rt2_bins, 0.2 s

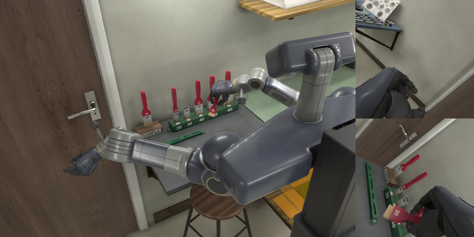R 578 -58 183, 40 5 -92, 62 72 31, 4, tips 16 32 124, 16 59 126, 6 44 68, -10 41 60, -21 41 55. L 577 606 119, 58 68 -44, 77 -63 4, 18, tips 15 -24 125, 16 -70 126, 6 -44 74, -10 -40 66, -21 -39 59. Base. Camera -401 527 959, 74 -30 -60, -42 -90 -7

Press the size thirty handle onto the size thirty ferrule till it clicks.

0 133 145 138 109 111 144 255 128 128 128 128 128 128 128 128 128 128 128 128 128 128 128 128 128 128 128 128 128 209 128 128 128 128 128 128 128 128 128 128 128 128 128 128 128 128 128 128
